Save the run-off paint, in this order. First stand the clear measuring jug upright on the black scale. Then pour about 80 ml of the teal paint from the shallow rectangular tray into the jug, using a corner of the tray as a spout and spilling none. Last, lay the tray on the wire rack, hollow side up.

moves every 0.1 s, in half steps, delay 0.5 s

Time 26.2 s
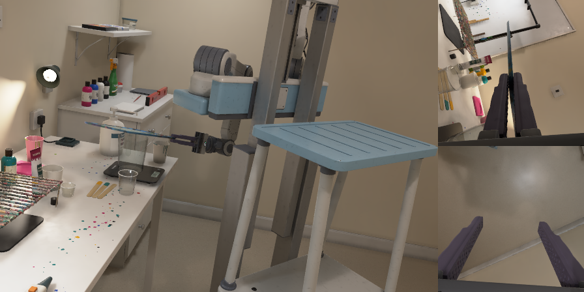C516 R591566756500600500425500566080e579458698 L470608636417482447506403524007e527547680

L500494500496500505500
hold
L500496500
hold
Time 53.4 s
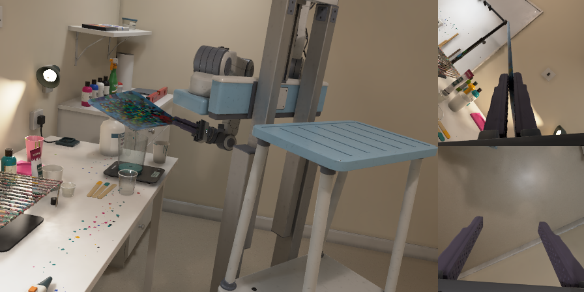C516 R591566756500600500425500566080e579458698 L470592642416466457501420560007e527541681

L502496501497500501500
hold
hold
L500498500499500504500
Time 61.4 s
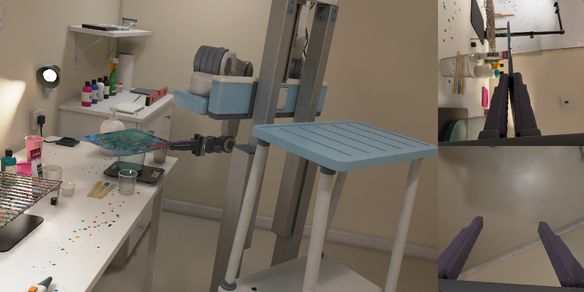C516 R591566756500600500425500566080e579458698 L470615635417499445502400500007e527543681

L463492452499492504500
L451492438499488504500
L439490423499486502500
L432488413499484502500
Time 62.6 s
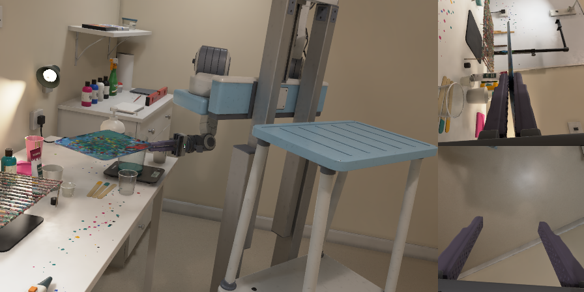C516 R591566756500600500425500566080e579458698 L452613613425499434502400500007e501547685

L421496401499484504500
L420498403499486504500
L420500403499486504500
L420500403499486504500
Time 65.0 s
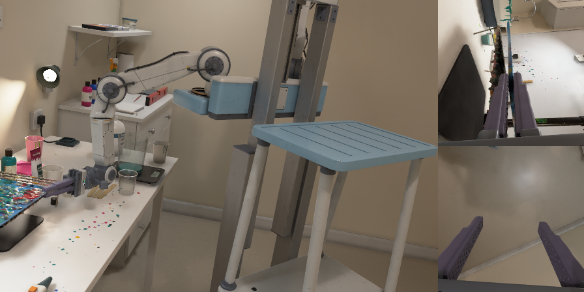C516 R591566756500600500425500566080e579458698 L391635538454498411502400501007e422562595

hold
hold
hold
hold
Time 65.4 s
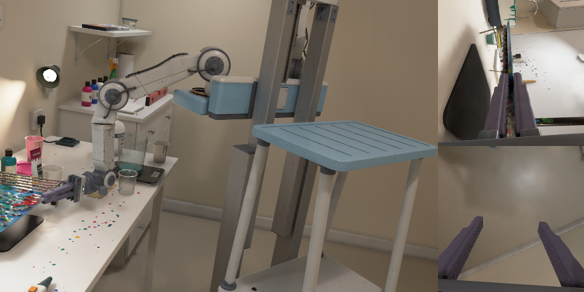C516 R591566756500600500425500566080e579458698 L391638538454498411502400501007e424566595

hold
hold
hold
hold
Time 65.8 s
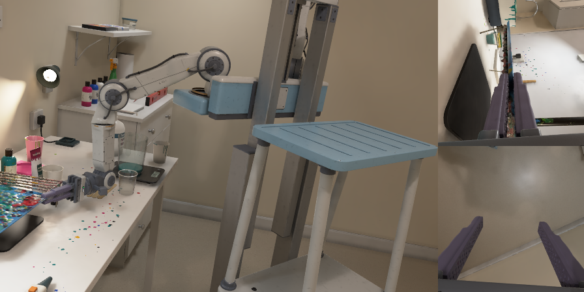C516 R591566756500600500425500566080e579458698 L390639537454498411502400501007e424566595

L500500500
L500502500
L500504500
L500506500501500498519
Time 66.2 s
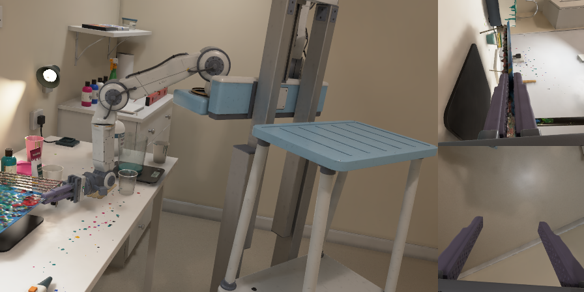C516 R591566756500600500425500566080e579458698 L390639537454498411502400501007e424566595

hold
hold
hold
hold
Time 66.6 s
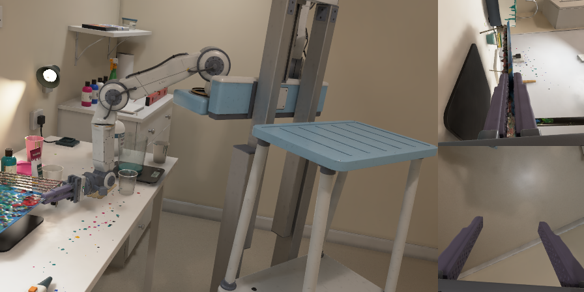C516 R591566756500600500425500566080e579458698 L390639537454498411503400501007e424567595

hold
hold
L509500497
L519500494
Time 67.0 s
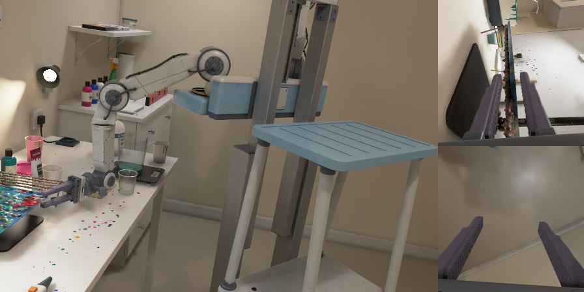C516 R591566756500600500425500566080e579458698 L390639537454499411502400501026e424567595

L535494488
L545482483500500500534
L552458483
L549432484
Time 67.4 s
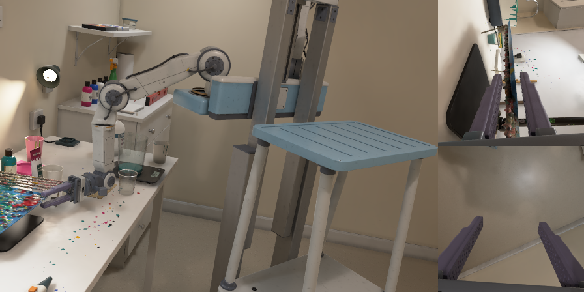C516 R591566756500600500425500566080e579458698 L390639537454499411502400501026e424567595

L543410491
L537402495
L528414497
L521434499
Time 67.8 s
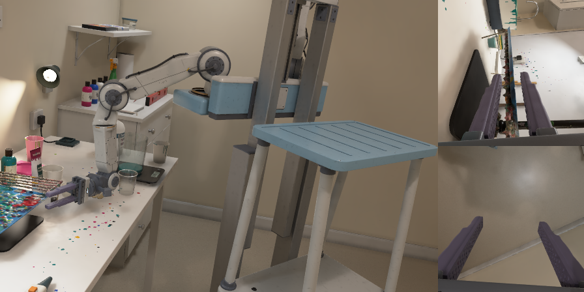C516 R591566756500600500425500566080e579458698 L395639536454499411501400501040e424566592

L511462499
L504482499497500501500
hold
hold
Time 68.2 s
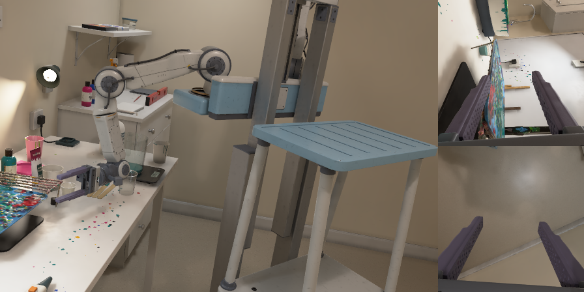C516 R591566756500600500425500566080e579458698 L403626534454499411501400500060e420554588

hold
hold
hold
hold
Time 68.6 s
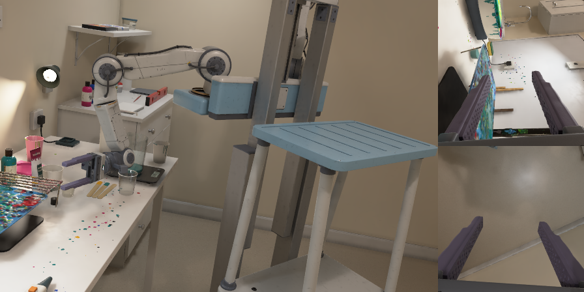C516 R591566756500600500425500566080e579458698 L405617534454499411502400501060e419546587

hold
hold
hold
hold
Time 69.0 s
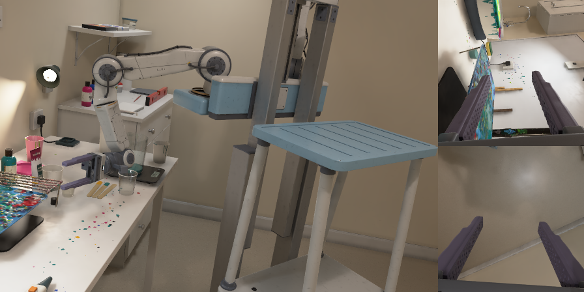C516 R591566756500600500425500566080e579458698 L405617534454498411502400501060e419547587

hold
hold
hold
hold
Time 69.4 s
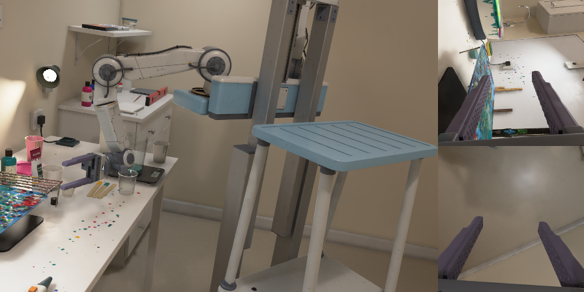C516 R591566756500600500425500566080e579458698 L405617534454498411502400501060e419547587

hold
hold
hold
hold
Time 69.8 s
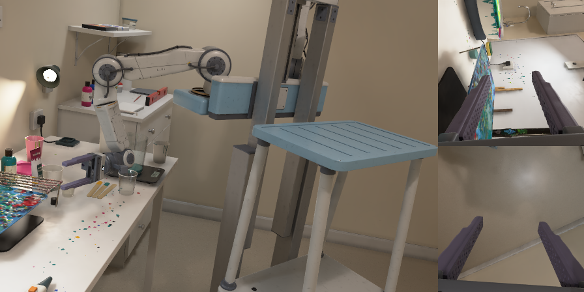C516 R591566756500600500425500566080e579458698 L405617534454498411502400501060e419547587

hold
hold
hold
hold
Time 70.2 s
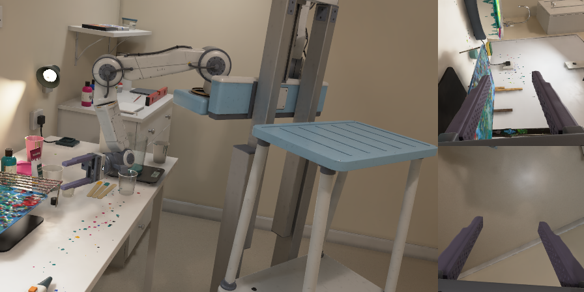C516 R591566756500600500425500566080e579458698 L405617534454498411502400501060e419547587

done
